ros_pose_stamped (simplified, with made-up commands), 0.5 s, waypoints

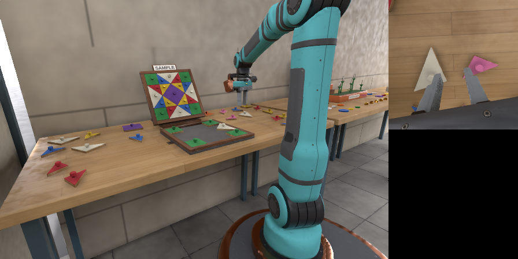R 513 -296 83, 0 0 -100, -1 100 0, 36. Camera -183 603 286, 75 -60 -29, -63 -77 -4
pose: {position: {x: 0.5126, y: -0.2965, z: 0.0831}, orientation: {x: 0.003, y: -1.000, z: -0.002, w: 0.000}}
gripper: {position: 0.0360}

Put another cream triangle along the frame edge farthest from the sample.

pose: {position: {x: 0.5324, y: -0.3522, z: 0.0461}, orientation: {x: 0.104, y: -0.995, z: 0.001, w: 0.002}}
